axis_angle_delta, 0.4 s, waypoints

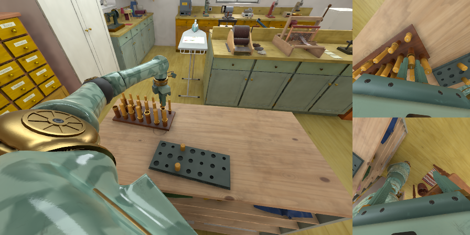R 329 -336 368, 0 1 -100, 0 -100 -1, 110. L 467 543 138, 0 0 -100, -24 -97 0, 17. Base. Camera 95 59 613, 50 51 -70, 71 -70 0

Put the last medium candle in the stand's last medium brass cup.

right position: 0.0 0.0 0.0; rotation: -0.99 0.11 0.01 0.4
left position: -0.2 0.1 -0.7; rotation: 0.11 -0.53 -0.84 0.8; gripper: 0.0
base: 0.0 0.1 0.0
